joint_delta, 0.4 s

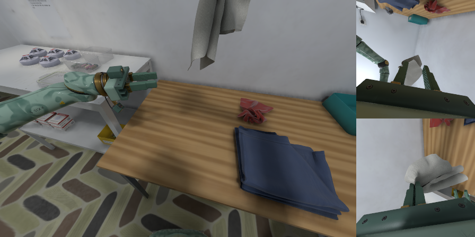R joints 150 19 -79 83 -145 132 108, 531 -96 1330, 75 -10 -65, -65 7 -76, 2. L joints 86 55 -74 106 -20 40 81, 530 76 1070, 11 -99 5, 99 11 4, 37. Torso joints 220. Base. Head 0 47. Camera 199 0 1252, 68 0 -73, 0 -100 0

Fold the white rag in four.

R537463436464497530542498 L369492598619595244469500 T501 B500500500
